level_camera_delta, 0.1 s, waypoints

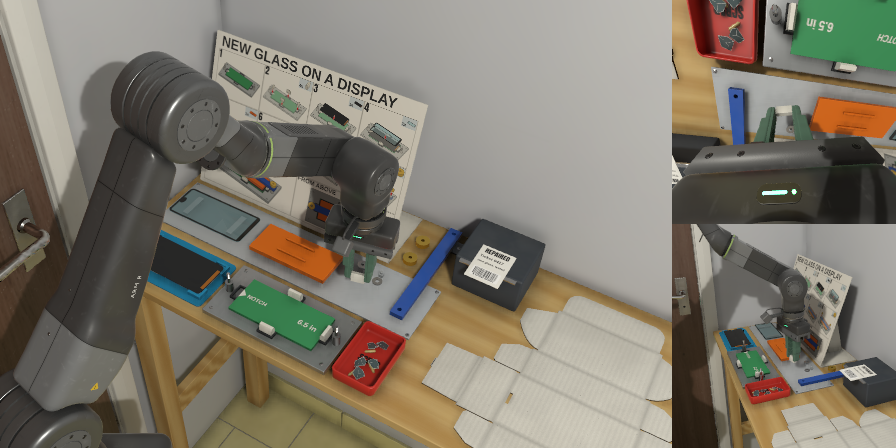R 60 994 918, -1 100 2, -95 -2 30, 23. Camera 1051, 2 69 72, 100 -2 0

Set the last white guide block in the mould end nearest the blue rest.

R487497499501490501477
